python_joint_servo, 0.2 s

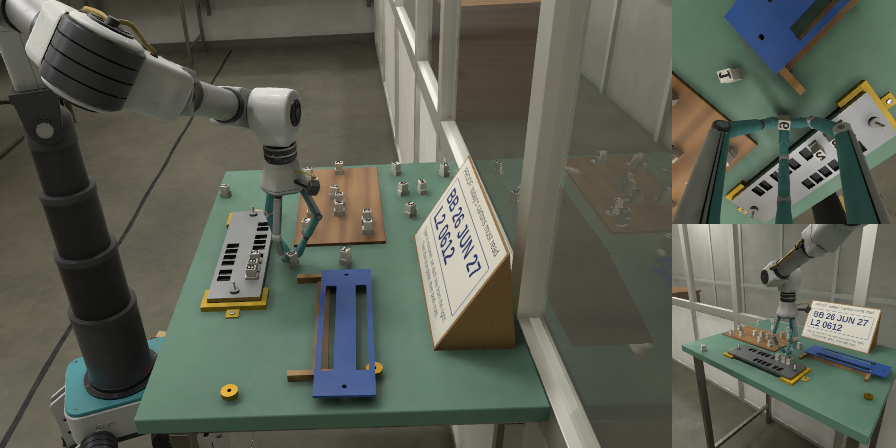R joints 68 74 -104 121 64 -64 -122, 407 -370 29, -1 0 -100, -100 6 1, 11, tips 0 -14 198, 11 9 198, -6 4 196. Torso joints 523. Base. Camera 188 -1366 680, 26 82 -50, 94 -33 -5
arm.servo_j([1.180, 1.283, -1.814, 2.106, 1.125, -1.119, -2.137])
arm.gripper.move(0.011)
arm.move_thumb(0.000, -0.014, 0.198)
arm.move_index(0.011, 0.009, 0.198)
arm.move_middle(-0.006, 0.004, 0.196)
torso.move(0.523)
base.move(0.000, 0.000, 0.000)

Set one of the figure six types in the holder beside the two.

arm.servo_j([1.208, 1.307, -1.793, 2.140, 1.155, -1.159, -2.145])
arm.gripper.move(0.000)
arm.move_thumb(0.000, -0.007, 0.196)
arm.move_index(0.002, -0.002, 0.194)
arm.move_middle(-0.002, 0.001, 0.195)
